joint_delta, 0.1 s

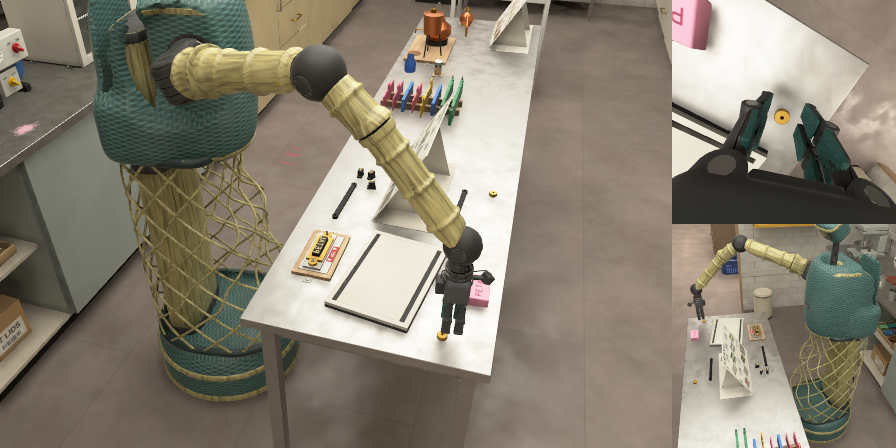R joints 114 31 1 71 -19 -41 -15, 825 -582 65, 1 0 -100, 3 -100 0, 40. Torso joints 761. Base. Camera 733 -1677 1149, -14 79 -60, 99 17 -1

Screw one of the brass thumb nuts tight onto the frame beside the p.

R494501502495501501498500 B500500500
